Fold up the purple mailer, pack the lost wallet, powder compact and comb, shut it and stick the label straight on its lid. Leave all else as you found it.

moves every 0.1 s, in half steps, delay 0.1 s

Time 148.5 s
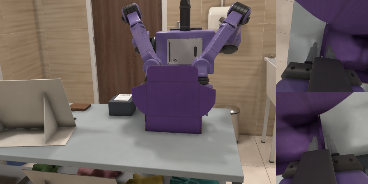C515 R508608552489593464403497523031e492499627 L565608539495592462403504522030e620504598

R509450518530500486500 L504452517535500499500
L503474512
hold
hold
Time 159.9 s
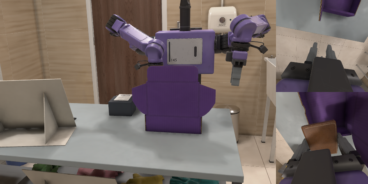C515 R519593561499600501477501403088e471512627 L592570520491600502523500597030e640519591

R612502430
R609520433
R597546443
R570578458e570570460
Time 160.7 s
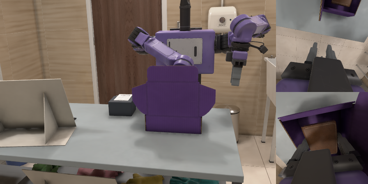C515 R545612545500600501477501403088e500528611 L592570520491600502523500597030e640519591

R500556498
hold
R498508500 L500500502
R498500500
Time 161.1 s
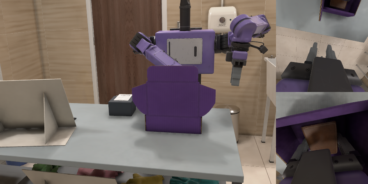C515 R546622545500600500477500403088e501535609 L592570520491600502523500597030e640519591

hold
hold
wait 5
R502488500500500500510
R502472500
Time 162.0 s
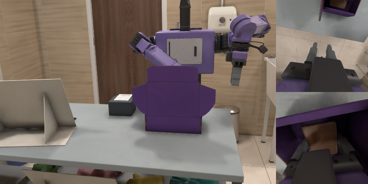C515 R545622545500600500477500403090e501535609 L592570520491600502523500597030e641519591

R502434500e491468506
R499402502e484450512
R493376504e478436518
R480374511e471430524
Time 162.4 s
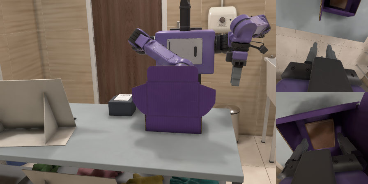C515 R546611545500600500477500403094e500530610 L592570520491600502523500597030e641519591

R453394526e446432532
R424424544e420438541
R399460556
R386484564
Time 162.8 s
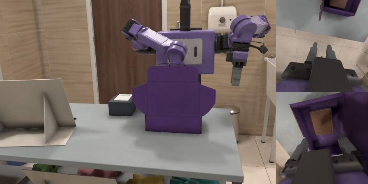C515 R538594550500600499477499403094e492519615 L592570520491600502523500597030e640519591

R381498567
R381502567e395482566
R381504567e398492571
R381506567e403498574
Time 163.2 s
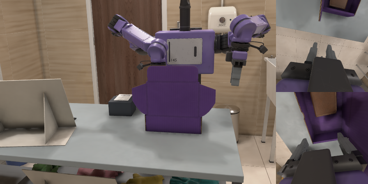C515 R518593560501600499477499403094e474512625 L592570520491600502523500597030e640519591

R381506569e409502581
R381504569e414508584
R381504569e419516588
R381506567
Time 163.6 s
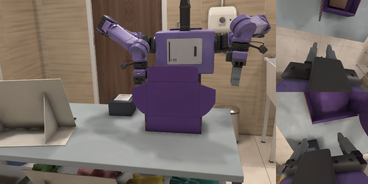C515 R498593571501600499477500403094e458512638 L592570520491600502523500597030e641519591

R381506567
R383506567
R383506567e441544600
R383506567
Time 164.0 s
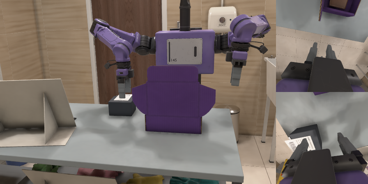C515 R478594582501600499477500403094e446516654 L592570520491600502523500597030e641519591

R381506567
R381506569
R381506569
R381506567
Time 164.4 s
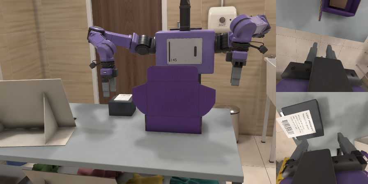C515 R458594593501600499477500403094e437526671 L592570520491600502523500597030e641519591

R381506567
R381506567
R381506567
R381506567
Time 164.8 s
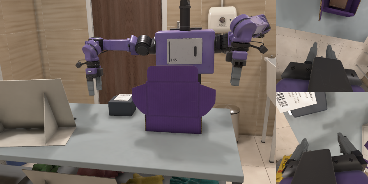C515 R439595604501600499477499403094e434542686 L592570520491600502523500597030e641519591

R381506567
R381506569e513554534
R381506569e512534532
R381506569
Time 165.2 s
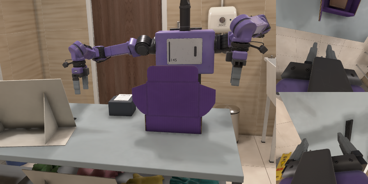C515 R419596614501600499477500403094e436557694 L592570520491600502523500597030e641519591

R381506569
R379506570
R381508567
R381512567e498490499
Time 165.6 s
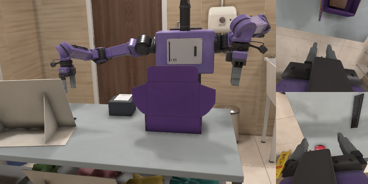C515 R399596625501600500477500403094e437560698 L592570520491600502523500597030e641519591

R386528564
R392546562
R406574554
R422588544e492480484
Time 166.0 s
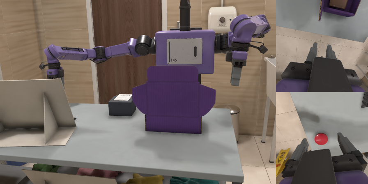C515 R380601635501600500477500403094e437558696 L592570520491600502523500597030e641519591

R450570529e496482491
R473538517
hold
R497502503
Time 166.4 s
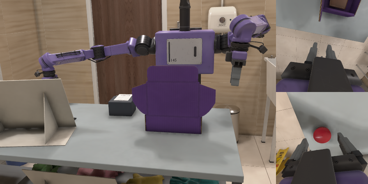C515 R372612640501600500477500403094e436555694 L592570520491600502523500597030e641519591

hold
hold
hold
R496500501
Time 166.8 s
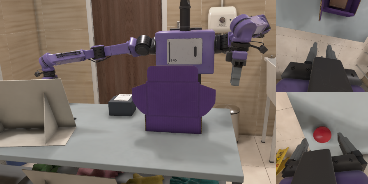C515 R372612640500600500477500403094e436555694 L592570520491600502523500597030e641519591

R494500501
hold
hold
hold
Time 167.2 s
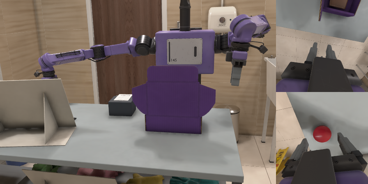C515 R371612640500600500477500403094e436554694 L592570520491600502523500597030e641519591

R500498500
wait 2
R500532500
R502558500
R500566502
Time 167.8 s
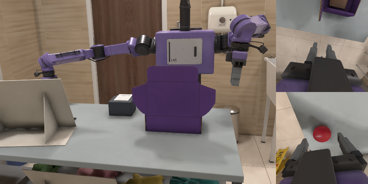C515 R371613640500600500477500403094e436554694 L592570520491600502523500597030e641519591

R500548502
hold
R500508500
hold
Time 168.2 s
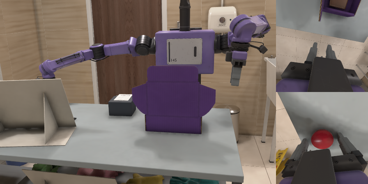C515 R371622640500600501477501403094e435553693 L592570520491600502523500597030e641519591

hold
R500500500
R500500500500500500495
hold
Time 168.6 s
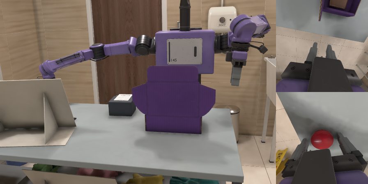C515 R371622640500600500477500403094e435553692 L592570520491600502523500597030e641519591

R502500500500500500495
hold
R500500500500500500495
hold
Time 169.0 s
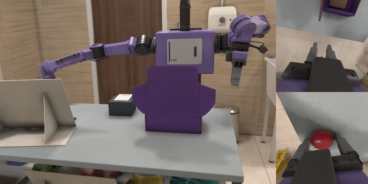C515 R371622640500600500477500403079e435553692 L592570520491600502523500597030e641519591

R500500502500500500495
hold
R500500500500500500495
hold
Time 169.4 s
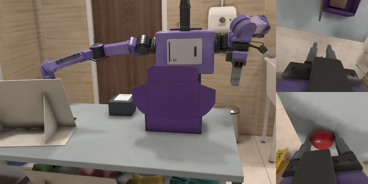C515 R371622640500600500477500403069e435553693 L592570520491600502523500597030e641519591

R500498500500500500495
hold
R500496500498500500495
R502480500
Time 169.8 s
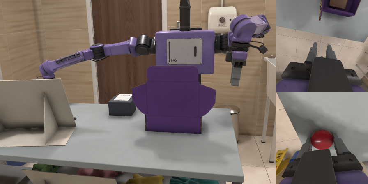C515 R371622640500600500477500403067e435553693 L592570520491600502523500597030e641519591

R502458500500500500495
R501430498
R500418500
R500434502
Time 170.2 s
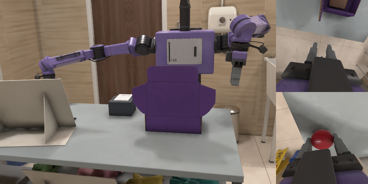C515 R371615640500600500477500403067e436554694 L592570520491600502523500597030e641519591

hold
hold
R500498500
hold
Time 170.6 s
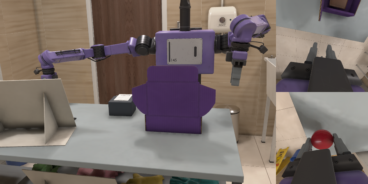C515 R371609640500600500477500403067e436554694 L592570520491600502523500597030e640519591

hold
R537486476
R575476454
R607466434
R617464431500500500500
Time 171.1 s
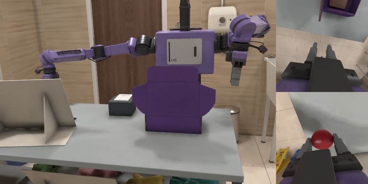C515 R376607637500600500477500403067e436556696 L592570520491600502523500597030e640519591

R619462431
R617464431
R617466431
R617468431
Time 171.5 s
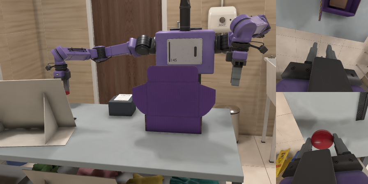C515 R395601626499600500477500403067e437557698 L592570520491600502523500597030e640519591

R618470429
R620474428
R620480428
R620486428
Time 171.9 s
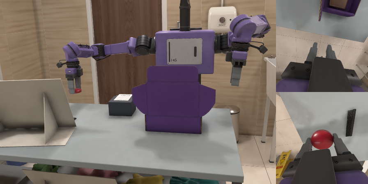C515 R414596614499600500477500403067e436552695 L592570520491600502523500597030e640519591

R620492428
R622496428
R622496428
R622498428
